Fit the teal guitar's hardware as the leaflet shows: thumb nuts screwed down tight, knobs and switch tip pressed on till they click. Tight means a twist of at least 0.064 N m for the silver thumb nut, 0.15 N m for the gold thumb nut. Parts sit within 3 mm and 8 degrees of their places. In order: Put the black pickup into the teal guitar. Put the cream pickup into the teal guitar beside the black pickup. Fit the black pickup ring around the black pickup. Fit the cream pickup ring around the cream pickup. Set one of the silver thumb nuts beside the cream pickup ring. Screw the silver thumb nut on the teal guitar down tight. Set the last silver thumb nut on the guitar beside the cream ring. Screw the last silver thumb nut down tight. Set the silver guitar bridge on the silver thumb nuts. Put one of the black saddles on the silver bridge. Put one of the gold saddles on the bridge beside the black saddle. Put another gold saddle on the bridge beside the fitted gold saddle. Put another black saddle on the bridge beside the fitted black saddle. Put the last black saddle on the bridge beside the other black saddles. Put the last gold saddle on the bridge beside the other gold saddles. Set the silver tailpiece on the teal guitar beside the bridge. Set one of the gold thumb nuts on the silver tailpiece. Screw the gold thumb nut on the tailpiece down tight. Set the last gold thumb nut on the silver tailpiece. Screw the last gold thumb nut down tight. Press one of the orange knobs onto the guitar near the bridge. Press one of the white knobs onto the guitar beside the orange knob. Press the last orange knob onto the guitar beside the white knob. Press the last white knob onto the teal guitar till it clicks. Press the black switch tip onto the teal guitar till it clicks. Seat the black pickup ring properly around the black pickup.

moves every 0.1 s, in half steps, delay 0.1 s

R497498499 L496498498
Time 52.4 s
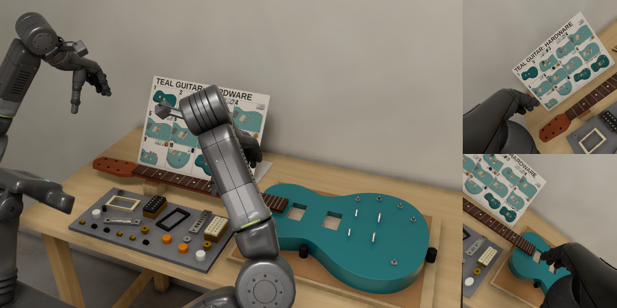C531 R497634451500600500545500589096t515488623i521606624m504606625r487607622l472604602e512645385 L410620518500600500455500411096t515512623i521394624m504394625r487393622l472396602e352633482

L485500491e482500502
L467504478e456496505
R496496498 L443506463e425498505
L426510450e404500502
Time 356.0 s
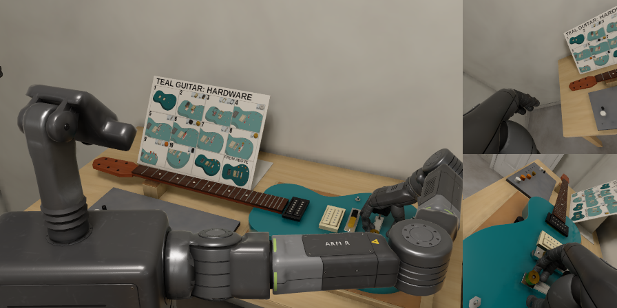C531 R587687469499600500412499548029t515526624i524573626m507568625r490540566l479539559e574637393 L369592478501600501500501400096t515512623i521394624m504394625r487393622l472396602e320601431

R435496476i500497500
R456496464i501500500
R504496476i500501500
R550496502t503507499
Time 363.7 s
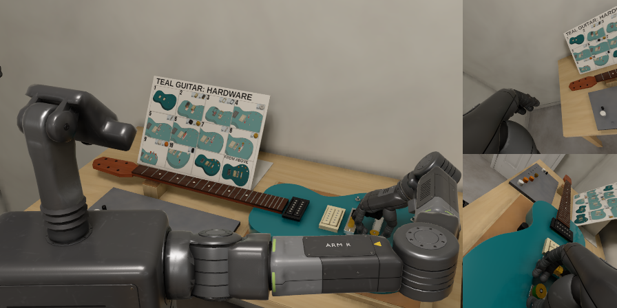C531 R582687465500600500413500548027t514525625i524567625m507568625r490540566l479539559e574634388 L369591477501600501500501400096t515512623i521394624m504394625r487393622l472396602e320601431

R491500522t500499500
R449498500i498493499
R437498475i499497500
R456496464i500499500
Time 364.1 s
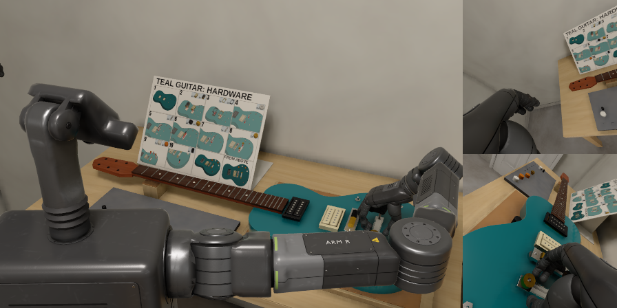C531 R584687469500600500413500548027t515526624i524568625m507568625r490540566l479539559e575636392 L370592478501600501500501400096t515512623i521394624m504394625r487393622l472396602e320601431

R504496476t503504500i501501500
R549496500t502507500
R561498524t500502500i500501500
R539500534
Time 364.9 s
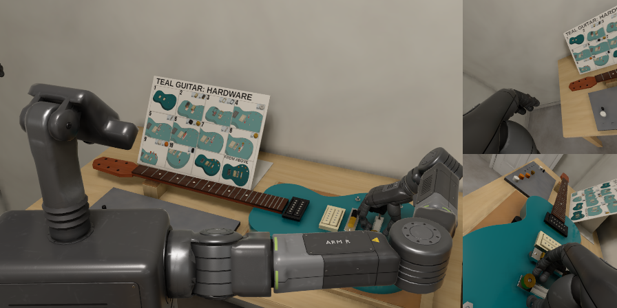C531 R584687469500600500413500548027t515526624i524568625m507568625r490540566l479539559e575636392 L370592478501600501500501400096t515512623i521394624m504394625r487393622l472396602e320601431

R504496476i501501500
R550496502t503506499
R562498526t501502500
R539500534
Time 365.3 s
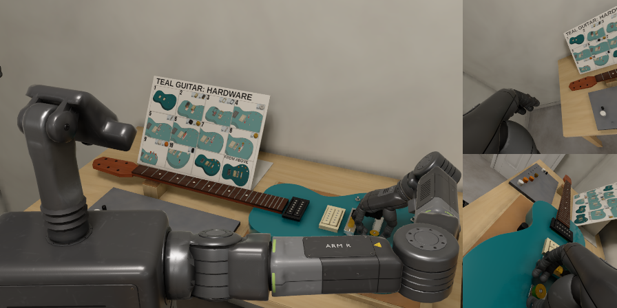C531 R584686465500600500413500549027t515526624i524567625m507568625r490540566l479539559e574635388 L369591477501600501500501400096t515512623i521394624m504394625r487393622l472396602e320601431

R491500522
R449498500i498493499
R437496475
R456496464i500499500
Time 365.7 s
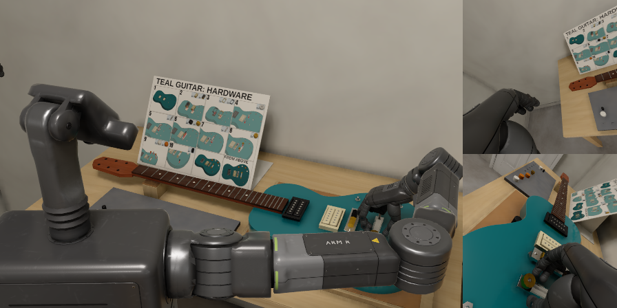C531 R585687470500600500412500548027t515526624i524569625m507568625r490540566l479539559e575637392 L370592478501600501500501400096t515512623i521394624m504394625r487393622l472396602e320601431

R504498476i500501500
R549496500t504506499
R561498524t501502499
R539500534
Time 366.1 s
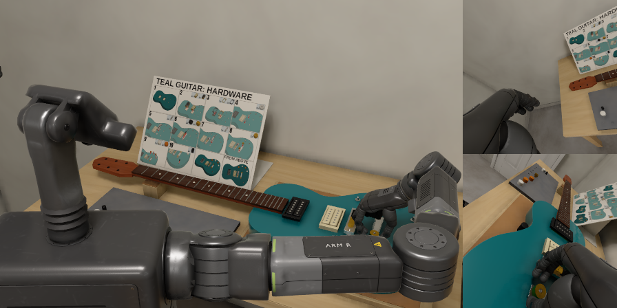C531 R584687465500600500413500549027t515526625i524568625m507568625r490540566l479539559e574635388 L369591477501600501500501400096t515512623i521394624m504394625r487393622l472396602e320601431

R491500522t499499500i499495499
R449498500i499492499
R437498475i500497500
R452496461i500500501
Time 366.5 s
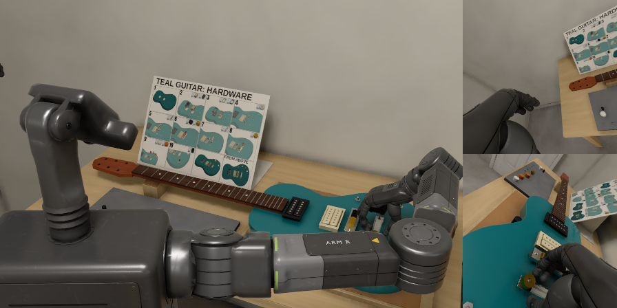C531 R585687470500600500412500548027t515526624i524568625m507568625r490540566l479539559e575636392 L370592478501600501500501400096t515512623i521394624m504394625r487393622l472396602e320601431

R483496466t502504500i500501500
R512496479t503506500
R527498505t501502500
R523500524
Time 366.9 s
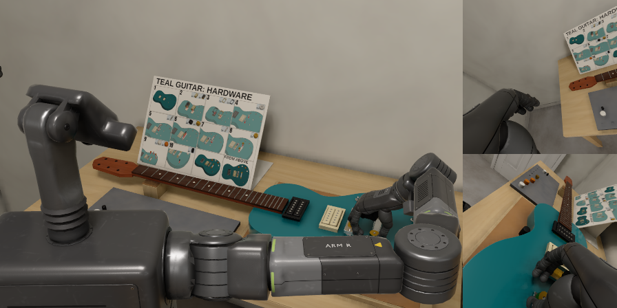C531 R580687463500600500413500548027t515526625i524567625m507568625r490540566l479539559e574632384 L369592478501600501500501400096t515512623i521394624m504394625r487393622l472396602e320601431

R512500525
R503498512
hold
hold
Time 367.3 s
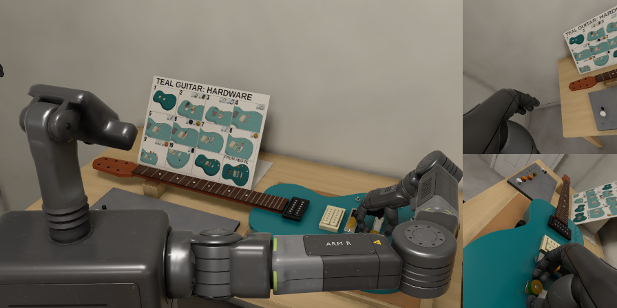C531 R583687467500600500413500548026t515526624i524568625m507568625r490540566l479539559e574635389 L370592478501600501500501400096t515512623i521394624m504394625r487393622l472396602e320601431

hold
hold
R500500500
R498502501500496500500
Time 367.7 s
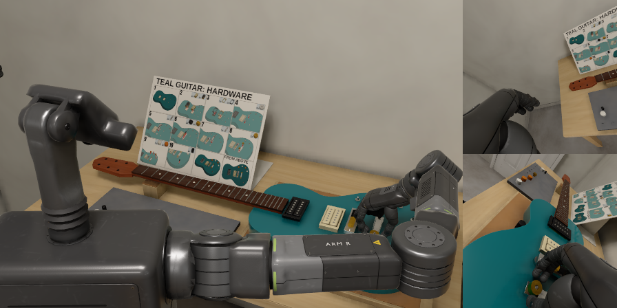C531 R583687467500600500413500548026t515526624i524568625m507568625r490540566l479539559e574635389 L370592478501600501500501400096t515512623i521394624m504394625r487393622l472396602e320601431

R497500499499474498500
R497498499499448498500
R498498501500434500500
R499498503500434500500
